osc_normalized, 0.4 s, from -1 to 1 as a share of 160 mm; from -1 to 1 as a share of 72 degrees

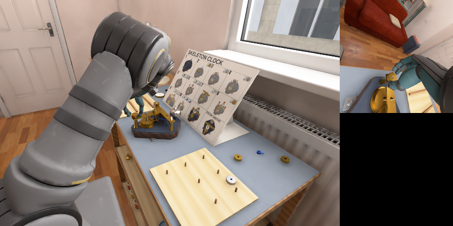R 316 374 93, 0 1 -100, -79 62 0, 29, tips 13 18 105, 20 60 105, 6 60 106. Base. Camera 158 -196 428, 41 76 -50, 88 -47 1

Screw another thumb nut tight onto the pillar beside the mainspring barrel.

[0.002, -0.001, 0.002, -0.002, 0.003, 0.589, 0.28, 0.000, 0.000, 0.000, 0.000, 0.000, 0.000, 0.000, 0.000, 0.000, 0.000, 0.000, 0.000]
